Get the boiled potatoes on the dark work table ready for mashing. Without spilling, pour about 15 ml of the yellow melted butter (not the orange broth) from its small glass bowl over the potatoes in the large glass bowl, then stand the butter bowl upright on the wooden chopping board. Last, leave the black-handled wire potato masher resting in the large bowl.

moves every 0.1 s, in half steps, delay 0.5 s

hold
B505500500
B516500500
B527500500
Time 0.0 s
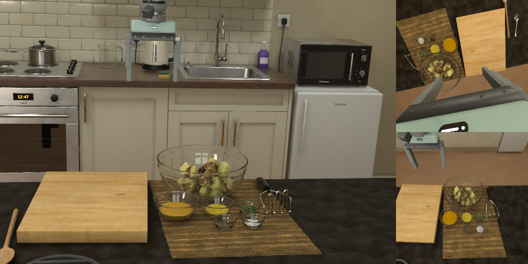C515 R471571620500600500401500486110e498491667

B528500500
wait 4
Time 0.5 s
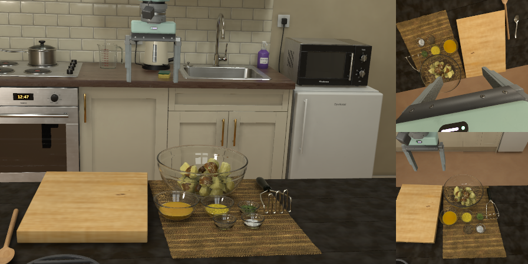C515 R472571614500600500401500486110e499492661

hold
hold
hold
R510506496498504502460
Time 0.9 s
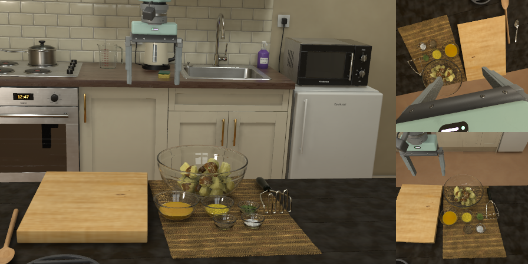C515 R472571610500600500401500486110e499492657

R521514492495510507460
R539526489494514513460e579556501
R545530489491518518500e593566509
R558536484489522520460e594584515
R569542478486528525460
R585552474482530525460
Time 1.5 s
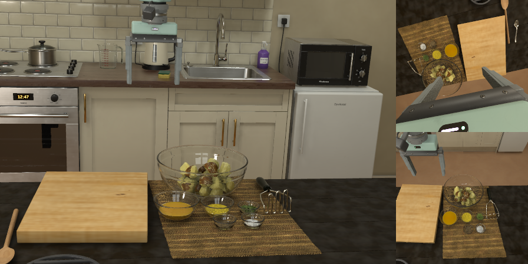C515 R474572610499600499401499488110e504496657

R593554472480528524460
R593558472479528522460
R596558470479526518460
R597560472480524515467
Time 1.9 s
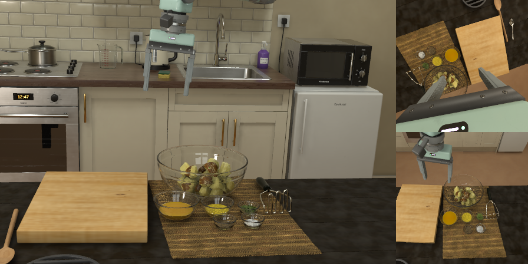C515 R483579607487599493401487503083e523512661

R591556475480524513500
R581552476482522511500
R570544482485516509500
R554532485489512508500
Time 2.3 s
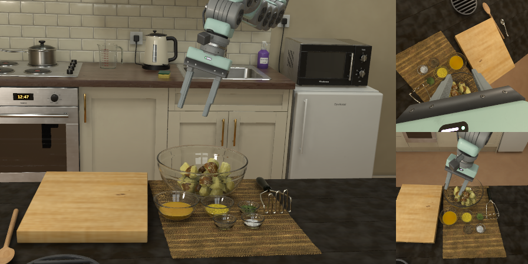C515 R503590602469594484407473526047e542529666

R535522492493508505500
R519510495494504503500
R504506499
hold
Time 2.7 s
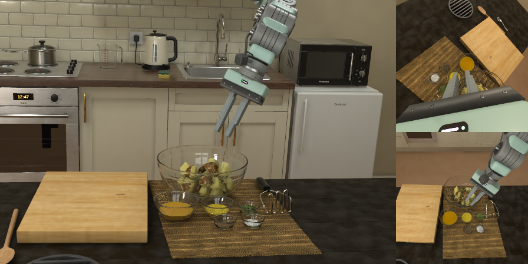C515 R521602597457588479416470544018e559538667

hold
R500500500
hold
R500506500e500506500
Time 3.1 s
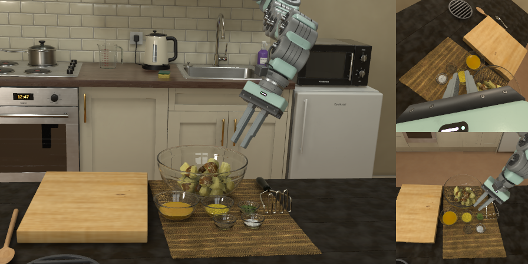C515 R528606595453585477419469550018e565540667

R500520500e500518500
R500536500e500532500
R500548500e502542500
R500552502e500548500
R500544502e500544502
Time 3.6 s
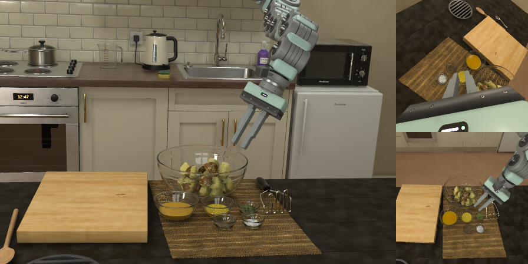C515 R528606595453585476419469550018e565540667

R498542500e500542500
R500544500e500544500
R500544502e498546500
R500538500e498540500
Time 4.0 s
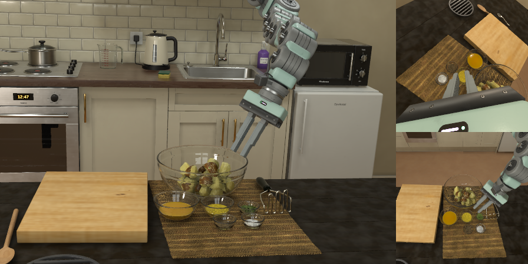C515 R528614595453585476419469550018e565548667

R500534500e500534500
R500526500e500530500
Re500522500
hold
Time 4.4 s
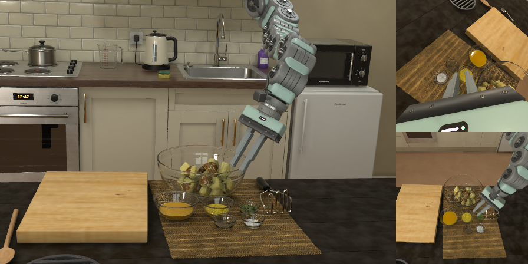C515 R528623595453585477419469550018e565557667

hold
hold
hold
R500502500
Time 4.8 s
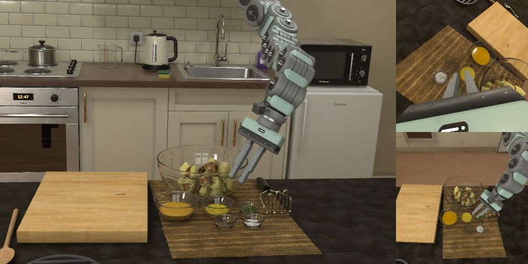C515 R528630595453585477419469550018e565564668

R500508500
R500516500
R500528500500502500500
R498540500
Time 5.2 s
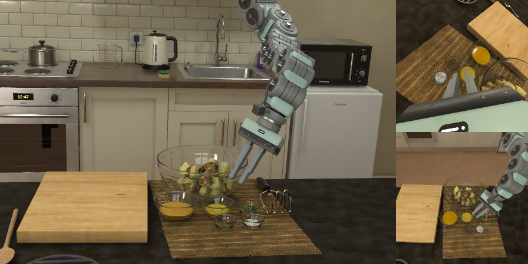C515 R528630595453585477419469550018e565564667

R498550500
R496554499
R494550499
R493538495498500498500
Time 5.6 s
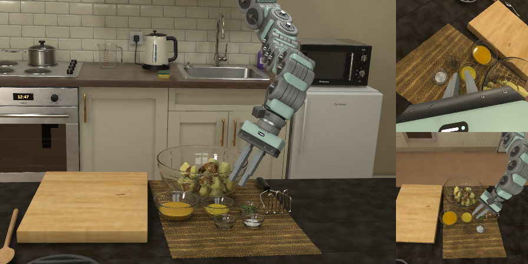C515 R528633595453585477419469550018e565564667

R491530497
R491522495
R495514495
R494508499
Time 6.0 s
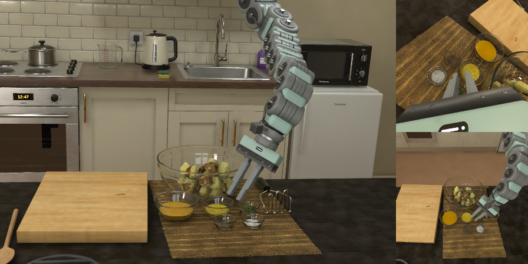C515 R527643595453585477419469551018e566566665

R498504500
R500502500
R502502500500500500482
R500500500
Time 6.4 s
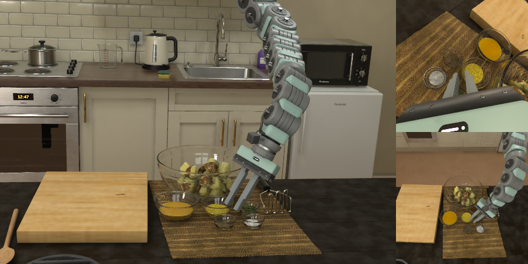C515 R525648594453585477419470551018e565567663

hold
hold
hold
hold
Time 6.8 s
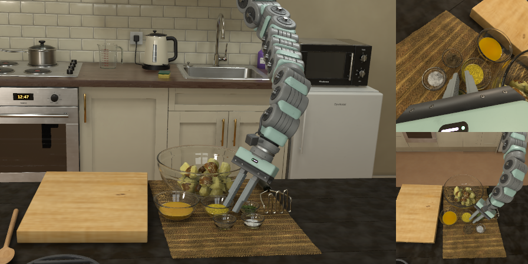C515 R525649594453585477419470551018e565567663

hold
hold
hold
hold
hold
